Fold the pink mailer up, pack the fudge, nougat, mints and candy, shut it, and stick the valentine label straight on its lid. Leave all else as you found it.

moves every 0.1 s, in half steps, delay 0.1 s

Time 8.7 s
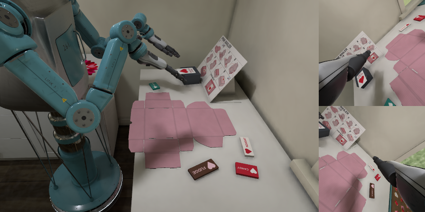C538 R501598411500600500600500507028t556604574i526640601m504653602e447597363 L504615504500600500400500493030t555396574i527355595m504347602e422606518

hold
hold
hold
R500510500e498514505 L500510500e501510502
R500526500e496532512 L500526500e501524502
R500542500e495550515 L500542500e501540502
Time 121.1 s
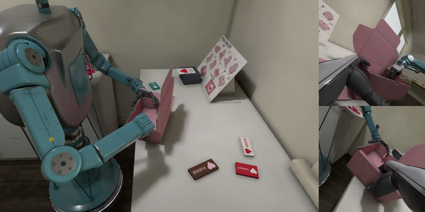C538 R490668406500600504512496599006t515542622i521564625m504563623e439614331 L483661461482517403405524522096t515517620i521388619m503388623e408631529

R501506497m500499500 Li500502502
R501508497
Lm491502499
R501508497
R503510497i500495499
Rt500502499 Lm492502500
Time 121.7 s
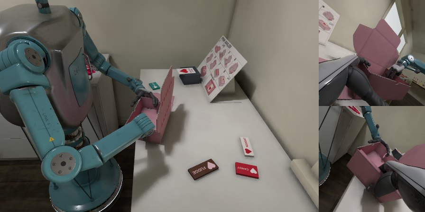C538 R490668406501600504513496599006t515542623i522563624m504563623e439614332 L483661461482517403405524522096t515517620i521389621m503388622e408631529

hold
R501506497i499495499 L501508502
R501504497 L501496502
R501502497 L496492502
R503502497498496501500 L488498503
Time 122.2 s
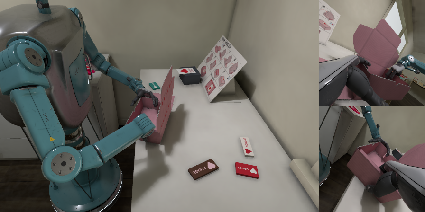C538 R490668406500600504513496599006t515542622i521563625m504562623e439614332 L483660461482517403405522522096t515517620i521389621m501389622e408631530

R503502497498494501500 L478504505m497501501
R504502498500492500500 L469502504m500500501
R504502498500490500500i500496499m500500501 L463500505m502500501
R504502500500486500500 L458502504m503500500
R503504501500486500500t500504499 L458502504m503501500
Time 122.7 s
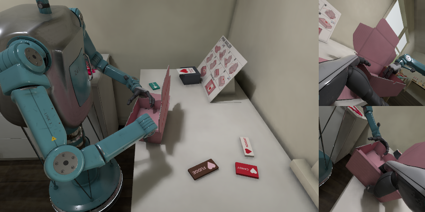C538 R491668406500600504506496600006t515541623i521562625m504562624e441613333 L476660462481517403404519522096t515517620i521389621m498389623e400630533

R503502501500488500500 L457500501m503501500
R504502500500488500500 L462500498m503500500e470492512
R504502498500490500500t501504499m500499500 L469500498m501500500
R502502499500494500500 L480500500m502500500
R500502500499496498500 L487502499m502500500
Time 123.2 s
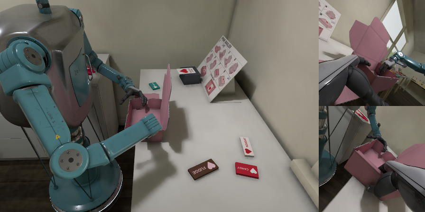C538 R492668406499600504495496600006t514541623i521562624m504563624e443613334 L467660462481516403404518522096t515517620i521389621m502389623e393628536

Rm500498499 Lm503499500
L497500499
hold
Rt502504499
hold
Lm499500500
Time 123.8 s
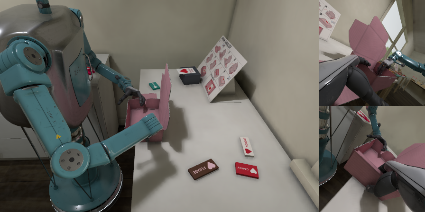C538 R492668406500600504494497600006t515541623i521562624m504562624e443613334 L466660462481516403404518522096t515517620i521389621m504388623e392628536

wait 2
L498500501
hold
Rm500498499 L500500500
Lm501500500
hold
L500492500t500496502i500502501m500505502
L500468500t500491504i500507504m500510503
L504446494504502500500t500489504i500509504m500512502
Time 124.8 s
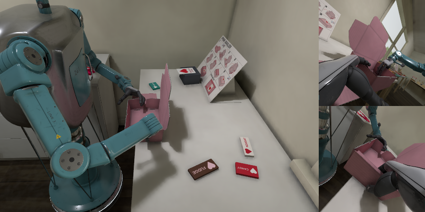C538 R492668406500600504494497600006t515541623i521562624m504562624e443613334 L466659462481516403404518522096t515516621i521390621m504391624e392627537

Rt502504499 L519434477516506502500t500490502i500511503m500511501
L531434461528512499500t500492501i500510501m500512500
L535446453533516491500t500496500i500510500m500512500
L527464452534520482500t500495500i501510500m500505500e602456536
L517484454531524472500t499496500i501505500m500504500
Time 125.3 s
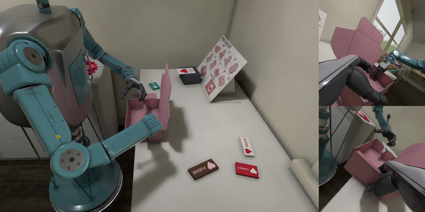C538 R492668406500600503494497600006t515541623i521562624m504562624e443613334 L471645454473535410407516534079t516502625i521407625m504410625e409618549

Rm500497499 L511498459529526466500t499496500i500504500
L506504458526528463500t500496500
L506502458526528463500t500496500
R502502499 L506502458525528461500t500499500
L506502458525528461500t500493500i500506500m500503500
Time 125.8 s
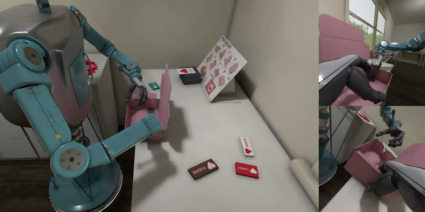C538 R492668406500600503494497600006t515541623i521562624m504562624e443613334 L473645444470565430426531560068t515496625i521413625m504413625e425615545

L506502458526528463500t500498500i501500500m499500500
L508500458526528463500i500499500m500499500
L507500456526528463500i500497500
R500502500 L506500456526528463500
L506498456526528463500
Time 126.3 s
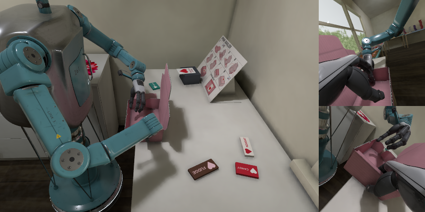C538 R492668406500600503494497600006t515541623i521562624m504562624e443613334 L475646434481587454456534583066t515493625i521413625m504413625e439614536

L507496454526528463500
L507496454524528464500
L505498459521524467500
L501498476513514479500
hold
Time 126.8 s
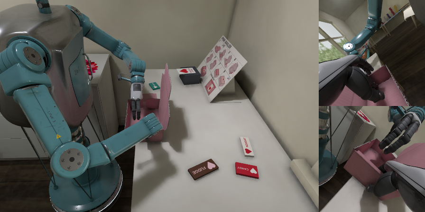C538 R492668406500600503494497600006t515541623i521562624m504562624e443613334 L477646423501597475487524596066t515494625i521413625m504412625e450611525

hold
hold
L506514484
L514524470500498500500
L513526473
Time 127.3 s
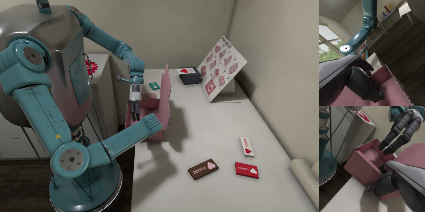C538 R492668406500600503494497600006t515541623i521562624m504562624e443613334 L478647422502597476488524596066t515494625i521413625m504412625e450611524

L506520484500498500500
L502520495
L501520497
hold
L500506500
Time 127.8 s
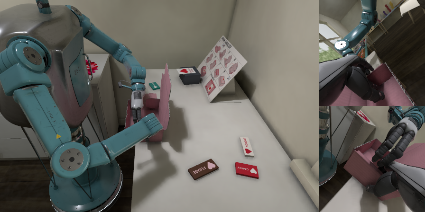C538 R492668406500600504494497600006t515541623i521562624m504562624e443613334 L480653418502597476486524596066t515494625i521413625m504412625e450614519

hold
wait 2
L501502502
L501508502
L501514502
L499518503
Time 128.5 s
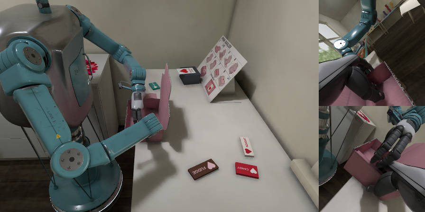C538 R492668406500600503494497600006t515541623i521562624m504562624e443613334 L480654418503597476486525596066t515494625i521413625m504412625e450614519

L500522504
Rt502505498i500498500 L500526506
L500528506i500504501
Rt502506498 L500528506i500507501
L500526506i499510501
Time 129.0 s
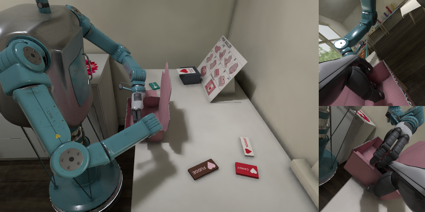C538 R492668406500600503494497600006t515540623i521561625m504562624e443613334 L480655419503596473487527595070t515494625i521406624m504412625e449615520

Li499513501
L500524506i499515502
Li499516501
Li499517501
Li499517501
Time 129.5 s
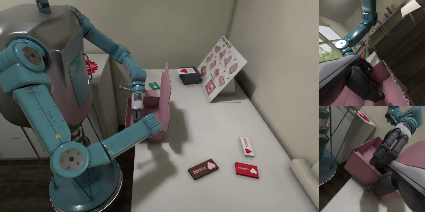C538 R492668406500600503494497600006t515540623i521561625m504562624e443613334 L480655419503596472487528595070t515494625i521407625m504412625e448615521

L500528506i499517501
L500532506i499517501
L501534508
L499536509i500517500
R502502499 L499536509
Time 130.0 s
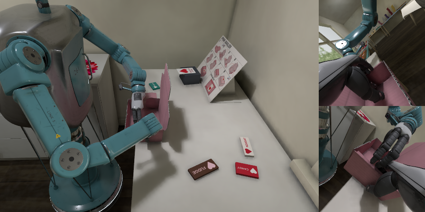C538 R492668406500600503494497600006t515541623i521562625m504562624e443613334 L480655419503596471487529595068t515494625i521410625m504412625e448615521

L499536509i499518500
hold
L499538509i499519500
Li500519499
Li500520499
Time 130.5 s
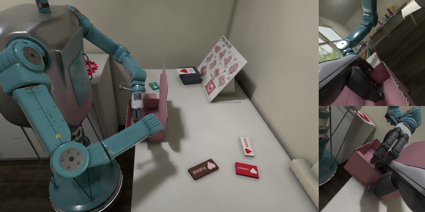C538 R492668406500600503494497600006t515541623i521562625m504562624e443613335 L480655419503595470487530594068t515494625i521410625m504412625e448615521

hold
Li499520499
hold
Rt502505499 L499536509i499517500m500501500
Rt501502500i500499500m500499500 L497506508518502501500t500494500i500512500m500507500
Rt500499500i500501500m500501500 L492464508520504500500t500489500i500514500m500511500
L489440511518500501500t500494500i500507500m500501500
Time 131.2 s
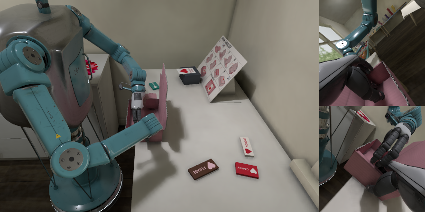C538 R492669406500600504494496600007t515541624i522562625m504562624e443613334 L479654420502597474487526596059t515491625i521417625m504416625e449614521

Rt500498500i500502500m500502500 L491436519513494499500t501479497i500510499m500507499
Rt500498500i500502500m500502500 L487458547509486501500t500502500i500501500m500501500
R500500500t500496500i500504500m500504500 L484470576507476501500t500501500i500501500m500504500
R500478500t500485501i500510500m500510501 L481476595508468503500
R500446500t500480501i500514500m500515501 L478478598506466504500
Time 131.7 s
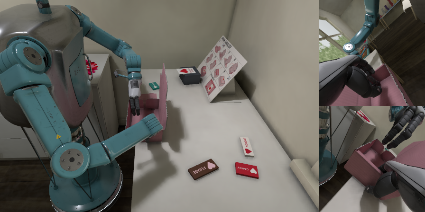C538 R492668406500600503494497600015t515537623i522567625m504567624e443613334 L476642432505598483475518595045t515483624i521424625m504423625e446609533

R500424500t500477500i500517500m500518500 L478482598503468503500
R500420500t500480500i500516500m500517500 L479486600501470502500
R499428509501502502500i500509500m500509500 L482496603497476503500
R499444518499504503500i499503500m500502500 L482506603489482505500
R498464536496508502500 L483514605484486504500
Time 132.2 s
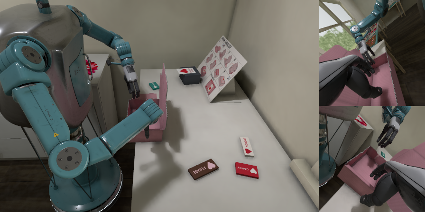C538 R492651406500600504495496600065t515509624i522588625m504589625e446608331 L471638456506599485452516586045t515483624i521423625m504423625e432605551

R497482555496514500500i500499500 L481518605482486503500
R494496563498516501500 L482518603480488504500
R493502561498516501500 L483518598480490504500
R496510547497512499500 L487516583484490502500
R498520527 L492518564488492498500
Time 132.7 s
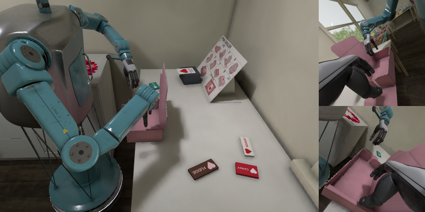C538 R490647421499600500507500600066t515506624i521587625m504588625e451611340 L466642484505595469441529576045t515483624i521423625m504423625e406580571

R498526512500502500500 L492518549491496499500
R499526507500502500500 L491518545491498499500
R500526506500502500500 L491520545492500497500
R500532504 L490526543491502495500
R499538503 L489532541491504493500
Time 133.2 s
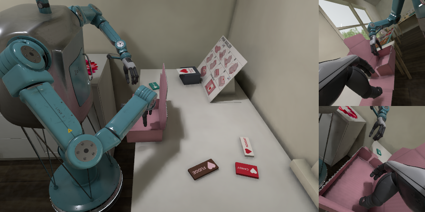C538 R490653424500600500510500600066t515506624i521587625m504588625e450614342 L464647497508592461440535571045t515483624i521423625m504423625e400574572

R500542500 L491534541492504492500e484514498
R500542500 L489536541492504490500e474526496
R499548498 L485554552488506488500e460556487
R500550500 L479574563487510484500e452590473
R500546500 L478592561485512480500e452620453
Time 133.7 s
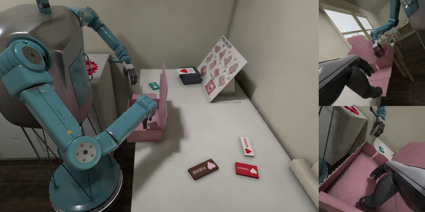C538 R490665424500600500510500600066t515506624i521587625m504588625e447617343 L461658508514587452447547570045t515483624i521423625m504423625e392586569

R500538500 L478594546486510482500e464626439
R500522500 L485564521489508489500e484584452
L493526505497504497500e498534479
hold
hold
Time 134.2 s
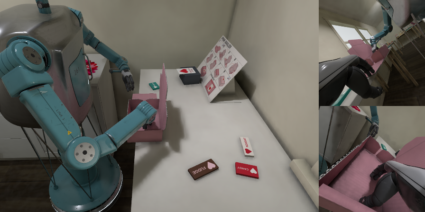C538 R490670424500600500510500600066t515506624i521587625m504587625e446618344 L457673516519580444457559569045t515483624i521423625m504423625e387603560

hold
R499512498i499501500m501500501
R499514498
R498518496
R498520496t499502500i500501500m500501501
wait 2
Rm500502501 L522472469510502502500e499488507
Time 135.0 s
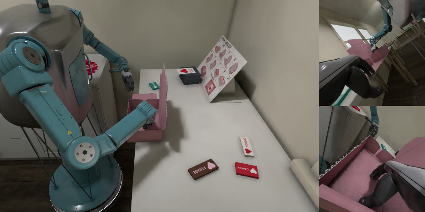C538 R491670424501600501510499600067t516505624i521587625m505586625e446618345 L457673516519581444457558569045t515483624i521423625m504423625e387603560

R498522496t499503500 L542448435519504505500e508480514
L554450410519504505500e526490511
Rt498504501 L552470402515504505500
Rm499503501 L553488398510502502500
Rt498505501m499503502 L550496397509502501500
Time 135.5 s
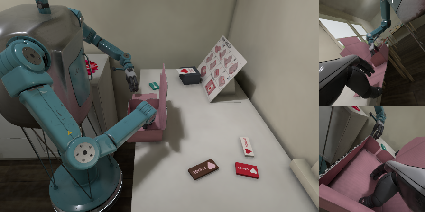C538 R491670424500600501510499600067t516505624i521587625m505586625e446618345 L467664498514588455457547578045t515483624i521423625m504423625e395603562

L544500397506502500500
R498520494i501502500 L536500405504502500500
Rt498505500i500501500m499504501 L523502415503500501500
Rt498505500i500499500 L513500427e542516480
Rt499504500i500497500m500500501 L506500456
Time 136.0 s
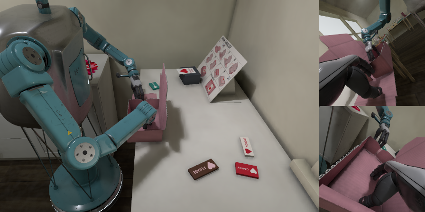C538 R491670424501600501510499600067t516505625i521588625m504587625e446618344 L476664476514590459458543580045t515483624i521423625m504423625e407610556

Rt500509500i500493500m500497500 L504500490
Rt500512500i500492500m500496500 L513500531
Rt500510500i500495500m500497500 L527498560
Rt500508500i500498500m500498500 L545500555
Rt500506500i500500501m500499500 L557500528
